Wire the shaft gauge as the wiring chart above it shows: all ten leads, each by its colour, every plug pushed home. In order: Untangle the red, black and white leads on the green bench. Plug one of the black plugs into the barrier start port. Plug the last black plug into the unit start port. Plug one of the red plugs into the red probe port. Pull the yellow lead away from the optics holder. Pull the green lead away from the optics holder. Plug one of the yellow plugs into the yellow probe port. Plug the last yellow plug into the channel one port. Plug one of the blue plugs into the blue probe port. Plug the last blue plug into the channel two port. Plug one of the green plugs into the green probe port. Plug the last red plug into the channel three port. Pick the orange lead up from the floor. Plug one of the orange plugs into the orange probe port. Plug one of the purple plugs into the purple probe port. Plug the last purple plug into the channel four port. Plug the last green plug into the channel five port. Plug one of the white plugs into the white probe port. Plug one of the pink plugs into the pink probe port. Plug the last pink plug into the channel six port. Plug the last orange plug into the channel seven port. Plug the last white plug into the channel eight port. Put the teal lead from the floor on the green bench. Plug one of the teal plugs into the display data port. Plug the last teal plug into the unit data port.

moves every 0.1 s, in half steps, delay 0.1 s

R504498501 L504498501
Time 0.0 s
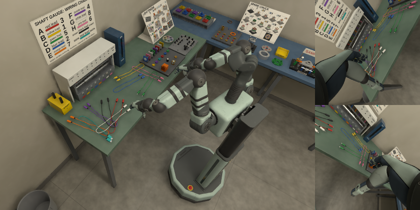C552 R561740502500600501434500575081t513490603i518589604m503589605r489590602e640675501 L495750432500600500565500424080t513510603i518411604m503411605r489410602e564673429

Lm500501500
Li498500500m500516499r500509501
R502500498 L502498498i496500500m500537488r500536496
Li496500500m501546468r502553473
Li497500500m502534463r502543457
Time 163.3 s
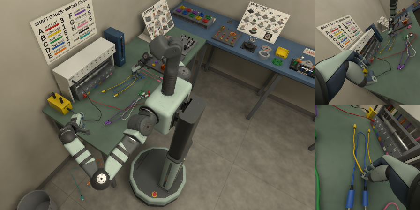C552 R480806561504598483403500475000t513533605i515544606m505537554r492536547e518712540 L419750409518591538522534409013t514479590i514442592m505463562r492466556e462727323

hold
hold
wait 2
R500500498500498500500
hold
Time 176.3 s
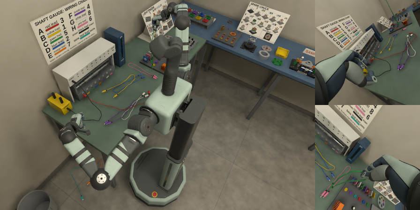C552 R513705580492599489417500555000t513535605i513547606m505538554r491536548e548651510 L419750409518591538522534409013t514479590i514442592m505463562r492466556e462726323

hold
hold
R492500486500496500500
R481502472500490500500
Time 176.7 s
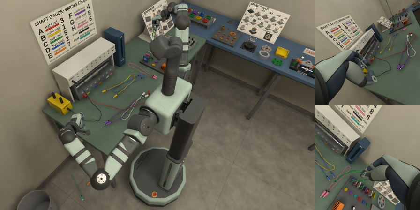C552 R512705580492599488416500554000t513535605i513547606m505538554r491536548e547651510 L420750409518591538522534409013t514479590i514442592m505463562r492466556e462726323

R468502455500486502500
R462504446498482502500
R452504434498478500500e467492471
R445504426498476500500e462492466
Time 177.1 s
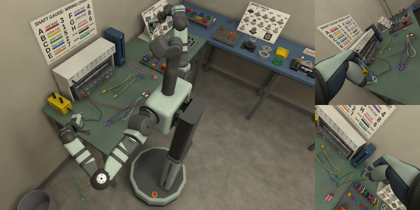C552 R504706569494599487410500543000t513535605i513547606m505538554r491536548e543649504 L420750409518591538522534409013t514479590i514442592m505463562r492466556e462726323

R442506421498474502500
R442506421498474502500
R444504422498472502500
R444504422498474502500
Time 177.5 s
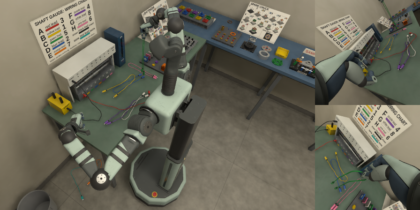C552 R492707552496599485403500526000t513535605i513547606m505538554r491536548e537647496 L419750409518591538522534409013t514479590i514442592m505463562r492466556e462726323

R444506422498474502500
R446508424498476502500
R449510427498478500500
R454512432498480500500
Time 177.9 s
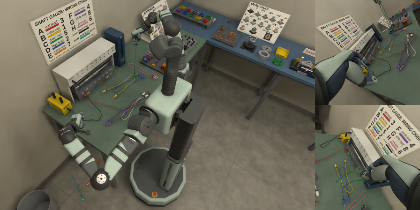C552 R482709538498599483401500510000t513535605i513547606m505538554r491536548e533647491 L419750409518591538522534409013t514479590i514442592m505463562r492466556e462726323

R459516439498484502500e482502476
R466520446500488502500e488502477
R473522452500492500500
R476526457500494500500
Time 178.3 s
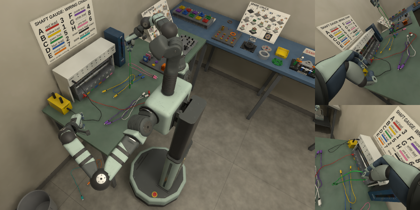C552 R472713524500599483400500499000t513535605i513547606m505538554r491536548e528648484 L419750409518591538522534409013t514479590i514442592m505463562r492466556e462726323

R481534464500496502500
R485544473500496502500
R493554484
R500562492500498500500
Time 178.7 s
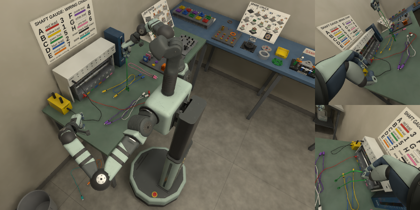C552 R468722518500599483400500496000t513535605i513547606m505538554r491536548e523650481 L419750409518591538522534409013t514479590i514442592m505463562r492466556e462726323

R508566502
R514570511
R522570521
R531568528
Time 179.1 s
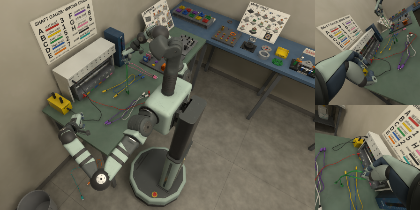C552 R470737519501599483400500496000t513535605i513547606m505538554r491536548e518653486 L419750409518591538522534409013t514479590i514442592m505463562r492466556e462726323

R539566538
R544564545
R549562552
R550560555e496534575
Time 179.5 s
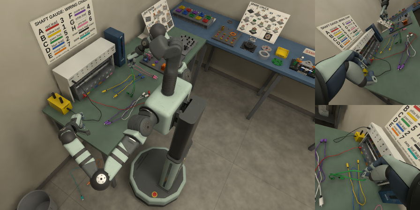C552 R477749527501599483400500496000t513535605i513546606m505538554r491536548e516657495 L419750409518591538522534409013t514479590i514442592m505463562r492466556e462726323

R550560555
R551562553
R549562550
R547562550
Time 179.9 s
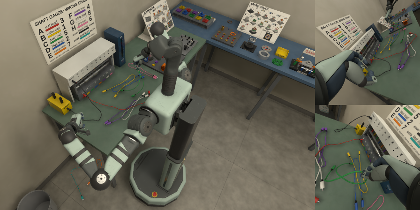C552 R488763540501598483400500496000t513536605i513546606m505538554r491536548e517667515 L419750409518591538522534409013t514479590i514442592m505463562r492466556e462726323

R546562548
R544562545
R542562545
R541562543
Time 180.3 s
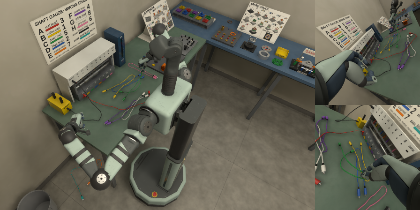C552 R496776550501598483400500496000t513536605i513546606m505538554r491536548e521677529 L419750409518591538522534409013t514479590i514442592m505463562r492466556e462726323

R539562542t501510496i503486495
R539562542t501509497i502487496
R539564542
R537562540t500510496i501487495
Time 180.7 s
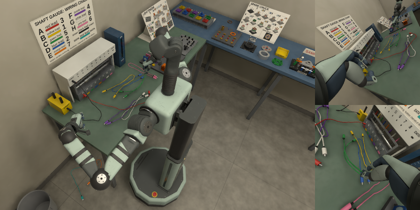C552 R503788557500598483400500496000t513535605i514546606m505538554r491536548e525687537 L419750409518591538522534409013t514479590i514442592m505463562r492466556e462726323

R534558535t501512495i503485494
R531552528t501514495i503483494m500500499
R524544521t499512496i500486495r500501499
R517536516t499509497i499489496
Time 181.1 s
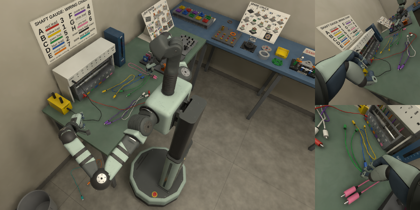C552 R510801565501598483400500496000t512536605i514544606m505538553r491536547e532701545 L420750409518591538522534409013t514479590i514442592m505463562r492466556e462726323

R510526510
R509518506m500500501
R506510503r500499501
R502502500
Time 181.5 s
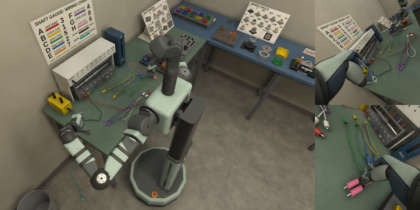C552 R511806567500598483400500496000t513535605i514544606m505538553r491536547e534706547 L420750409518591538522534409013t514479590i514442592m505463562r492466556e462726323

hold
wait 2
Rt501504498i501495498m500499502r500500502
Rt500493500i499505500m500499506r500499504
Rt500487500i498515501m500499507r500500505
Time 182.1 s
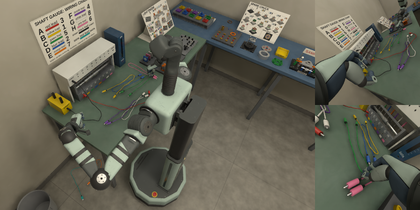C552 R511805567500599483400500496000t513535605i514544606m505537554r491536548e534706547 L420750409518591538522534409013t514479590i514442592m505463562r492466556e462726323

Rt500487499i497518500m500500506r500499505
Ri498515499r501499504
Rt500496500i500504498
Ri500500499
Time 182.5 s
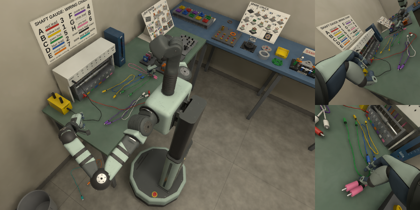C552 R511805567500599483400500496014t512521604i512559606m505537562r492534555e534706547 L420750409518591538522534409013t514479590i514442592m505463562r492466556e462726323

hold
hold
Ri500499500
R502494498
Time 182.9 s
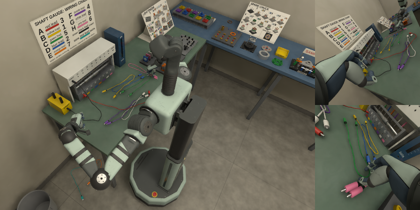C552 R511805567500599483400500496014t513521605i512558606m505537562r492534555e534706547 L420750409518591538522534409013t514479590i514442592m505463562r492466556e462726323

R502484498
R503466496
R507450495
R512442492
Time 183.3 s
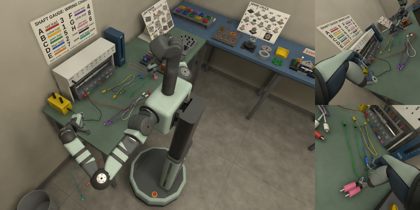C552 R511799567500599483400500496014t513521605i512558606m505537562r492534555e534700545 L420750409518591538522534409013t514479590i514442592m505463562r492466556e462726323

R516444489
R516458491
R509478494
hold
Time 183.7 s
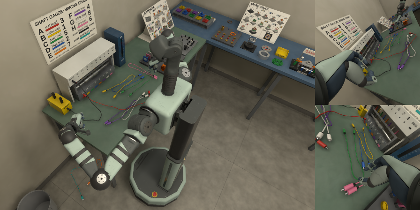C552 R514791565500599483400500496014t513521605i512558606m505537562r492534555e534693543 L420750409518591538522534409013t514479590i514442592m505463562r492466556e462726323

hold
R502500500
hold
B500501500
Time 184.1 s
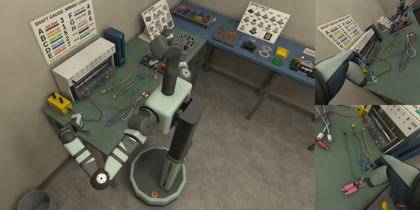C552 R514791565500599483400500496014t513521605i512558606m505537562r492534555e534693543 L419750409518591538522534409013t514479590i514442592m505463562r492466556e462726323

B500507500
B500519500
B500533500
B500545500
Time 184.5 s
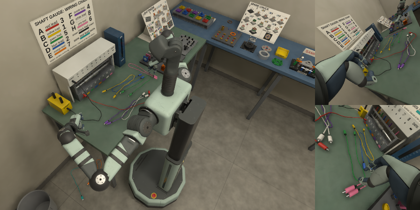C552 R512792562500598482400499496014t513521605i512558606m505537562r492534555e532693541 L418750407517591538522534408013t514479590i514442592m505463562r492466556e461726320

B500554501
B500559501
B500560501
B501557500
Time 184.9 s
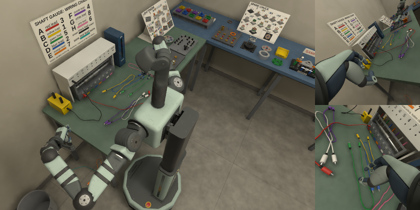C552 R497791539501599483400500495014t513521605i512558606m505537562r492534555e518693517 L403750382518591538522534409013t514479590i514442592m505463562r492466556e446726297

B501550500
B500540500
B500528501
B500515501
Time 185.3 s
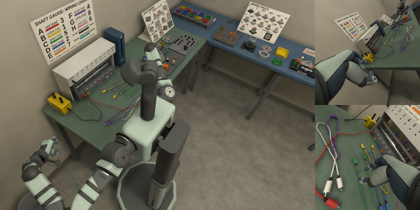C552 R488791523501599483400500495014t513521605i512558606m505537562r492534555e509693503 L394751367518591539522534409013t514479590i514442592m505463562r492466556e437726282

hold
hold
hold
hold
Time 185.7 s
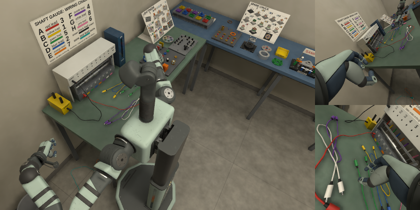C552 R488791524500598483400500495014t513521605i512558606m505537562r492534555e508694502 L394750368517591538522534409013t514479590i514442592m505463562r492466556e437726281

hold
hold
hold
hold
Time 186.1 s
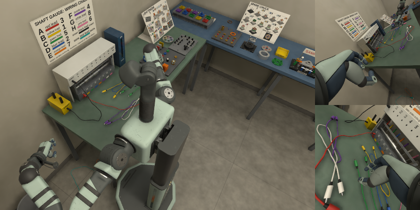C552 R487791523501599483400500495014t513521605i512558606m505537562r492534555e508693502 L394750367518591538522534409013t514479590i514442592m505463562r492466556e437726281

R480502500498508500500
R452506497494516501500
R422508495490526500500
R405510496487534502500
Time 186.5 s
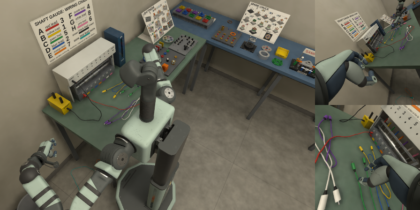C552 R481792523499598480400500503014t513521605i512558606m505537562r492534555e506693501 L394750367518591538522534409013t514479590i514442592m505463562r492466556e437726281

R393510493487536502500
R393512493487538504500
R395510496489538504500
R403510497489538506500
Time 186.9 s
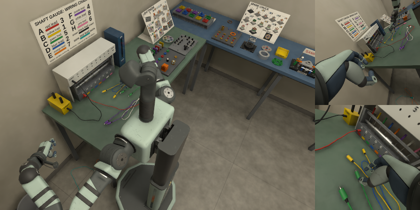C552 R458794521492595471404500529014t513521605i512558606m505537562r492534555e498694498 L394750367518591538522534409013t514479590i514442592m505463562r492466556e437726281

R421508499489538506500
R438506502488538508500
R456502506490538508500
R466502508490538508500
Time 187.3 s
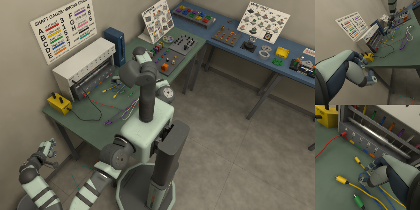C552 R442796521479592467415500553014t513521605i512558606m505537562r492534555e493696496 L394750367518591538522534409013t514479590i514442592m505463562r492466556e437726281

R470502508490538510500
R470504508490538510500
R471512504492534509500
R472520499495526507500
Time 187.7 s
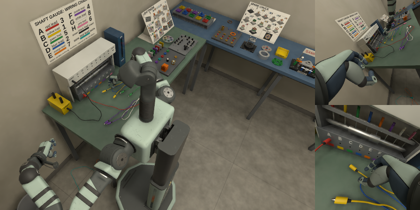C552 R434796523464588468433500574014t513521605i512558606m505537562r492534555e492696495 L394750367518591538522534409013t514479590i514442592m505463562r492466556e437727281

R476524495497516506500
R483524493
R491516494500502500500
hold
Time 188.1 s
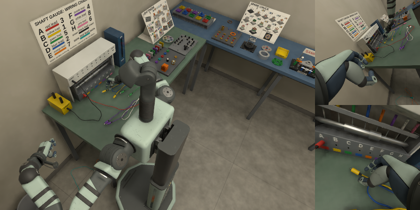C552 R429802521459586470441500581014t513521605i512558606m505537562r492534555e488701494 L394750367518591538522534409013t514479590i514442592m505463562r492466556e437727281

hold
hold
Rt500499500i500501500
Rt500493501i500509501
Rt500482501i500520501
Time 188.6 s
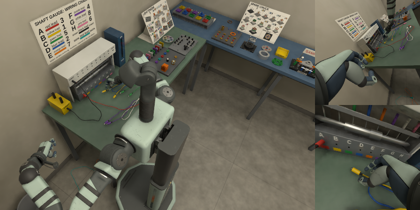C552 R429802521459586470441500581015t512520605i513559606m505537562r492534555e488701494 L394750367518591538522534409013t514479590i514442592m505463562r492466556e437727281

Rt500474499i500525499
Rt500476498i500521497
hold
hold
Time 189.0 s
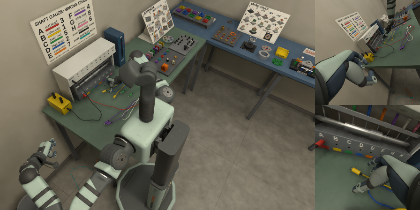C552 R429802521459586470441500581058t512491604i512587604m505537562r492534555e488701494 L394750367518591538522534409013t514479590i514442592m505463562r492466556e437727281

hold
hold
Rt500507501i500497501
Rt500510498i500493501
Rt500512493i500490497
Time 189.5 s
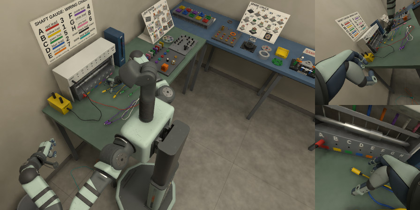C552 R429802521459586470441500581055t513494604i512587605m505537562r492534555e488701494 L394750367518591538522534409013t514479590i514442592m505463562r492466556e437727281

Rt500511488i500490492
Rt500511489i500491489
Rt501510493i501492490
Rt501511497i501491494
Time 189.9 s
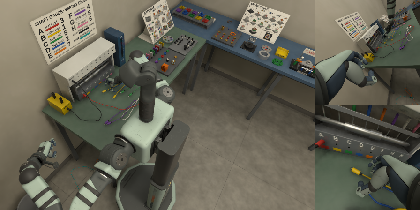C552 R429802521459586470441500581030t513511592i513571594m505537562r492534555e488701494 L394750367518591538522534409013t514479590i514442592m505463562r492466556e437727281

Ri501490497
hold
Rt500501500i500495500
Ri501496500
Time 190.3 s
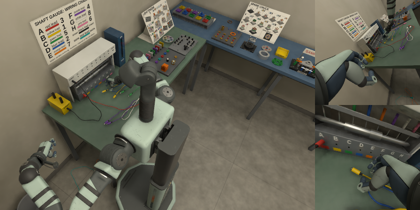C552 R429802521459586470441500581018t514518591i514561591m505537562r492534555e488701494 L394750367518591538522534409013t514479590i514442592m505463562r492466556e437727281

Ri500497500
Rt500502500
Rt500501500i500498500
Rt501504499i501495499m500500499r500500499
Rt501502500i500500501m500500501r499500500
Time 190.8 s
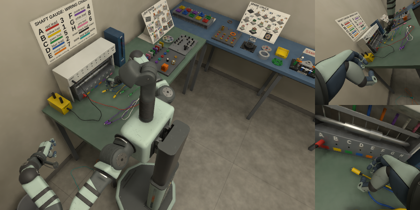C552 R429802521459586470441500581015t514519591i514557591m505537562r492534555e488701494 L394750367518591538522534409013t514479590i514442592m505463562r492466556e437727281

Rt500501500i500502500m500500501
Rr500500501
hold
hold
R496504499
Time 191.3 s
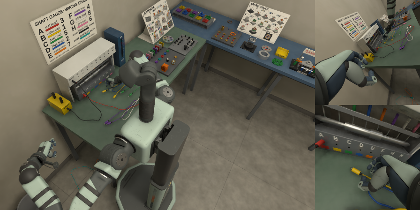C552 R429802521459586470441500581014t514521591i514558591m505537563r492534556e488701494 L394750367518591538522534409013t514479590i514442592m505463562r492466556e437727281

R484512497500502502500
R477520493
R477526493500502500500
R481526494
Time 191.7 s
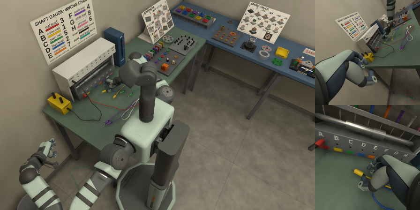C552 R425805521458586470442500581014t514521591i514558591m505537563r492534556e487704494 L394750367518591538522534409013t514479590i514442592m505463562r492466556e437727281

R491524496
R498522498
R500518498
R500512498
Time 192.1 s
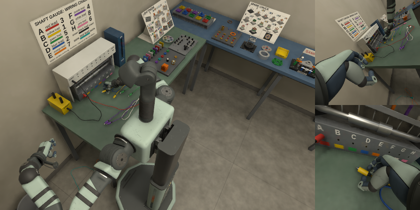C552 R423810520459586470442500581014t514521591i514558591m505537563r492534556e484709493 L394750367518591538522534409013t514479590i514442592m505463562r492466556e437727281

hold
hold
hold
hold
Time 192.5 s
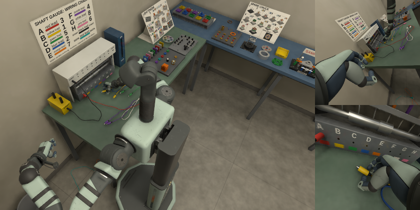C552 R423810520458586470442500581014t514521590i514558591m505537563r492534556e484711493 L394750367518591538522534409013t514479590i514442592m505463562r492466556e437726281

R502500498t500502501i500498501
R500496498t500505501i500496501
Ri500496500
Rt500503500i500495500
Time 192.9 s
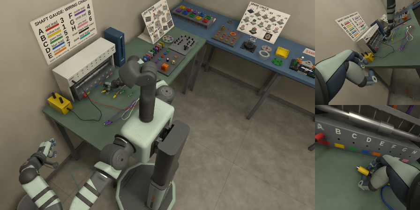C552 R423810520459586470442500581010t514524591i514555592m505537563r492534556e484710493 L394750367518591538522534409013t514479590i514442592m505463562r492466556e437726281

Ri500495500
Rt500501499i500495500
Rt500502500i500495500
R502496500t500499500i500499500
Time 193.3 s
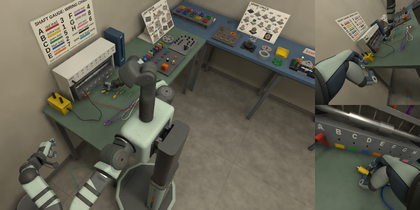C552 R423810519459586470442500581005t514526591i515550592m505537563r492534556e484710493 L394750367518591538522534409013t514479590i514442592m505463562r492466556e437727281

R502488500t501503498i501496497m500500499r500500499
R502476500t501508496i502491495m500500497r500500497
R502462500t501511495i502489494
R502456500m500500497
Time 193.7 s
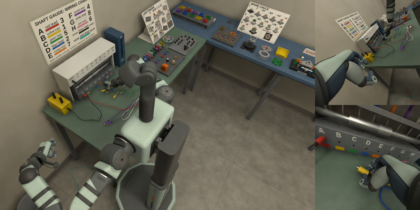C552 R422807520458586470442500581003t514527590i516548591m506537561r492534554e484708493 L394750367518591538522534409013t514479590i514442592m505463562r492466556e437727281

R504470501m500500497r500500498
R504488501r500500498
R502498500m500500497r500500498
Rr500500498
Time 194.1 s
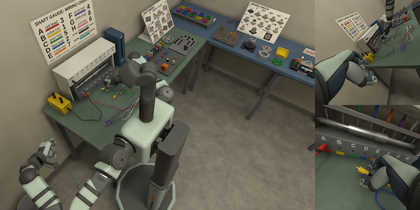C552 R423802520459586470442500581003t514527590i515548591m506537557r492534551e485703492 L394750367518591538522534409013t514479590i514442592m505463562r492466556e437727281

hold
Rm500500498r500500498
R503498496498504500500t502514493i503488493m500500498r500501498
R502498492496512499500i503487492
R497498485492520498500t502515493i503486492m500501498r500501499
